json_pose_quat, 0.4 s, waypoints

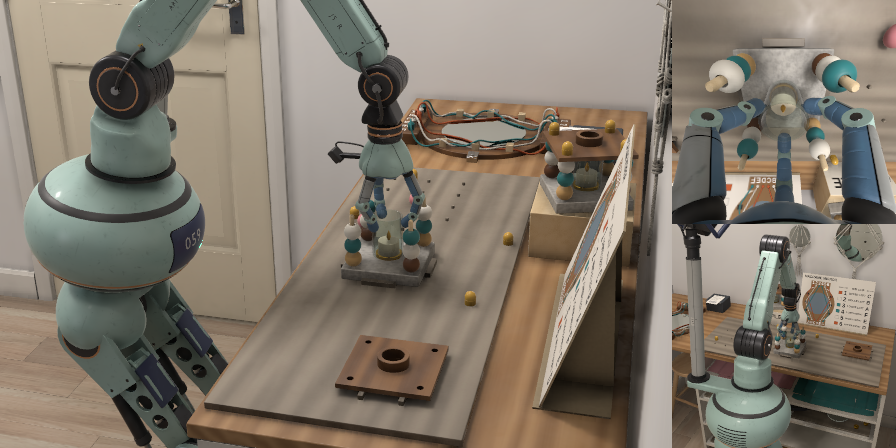R 441 -4 885, 2 -1 -100, 51 86 0, 50, tips 0 -34 146, 29 17 146, -27 16 146. Base. Camera 832 -1617 1640, -26 87 -42, 96 27 -3
{"arm": {"position": [0.441, -0.004, 0.885], "rotation": [0.009, 0.263, 0.965, 0.000], "gripper": 0.050, "thumb": [0.000, -0.034, 0.146], "index": [0.029, 0.017, 0.146], "middle": [-0.027, 0.016, 0.146]}, "base": [0.000, 0.000, 0.000]}

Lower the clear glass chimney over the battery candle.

{"arm": {"position": [0.443, -0.004, 0.883], "rotation": [-0.002, 0.263, 0.965, -0.003], "gripper": 0.035, "thumb": [0.000, -0.023, 0.143], "index": [0.016, 0.009, 0.141], "middle": [-0.017, 0.010, 0.142]}, "base": [-0.001, 0.000, 0.000]}
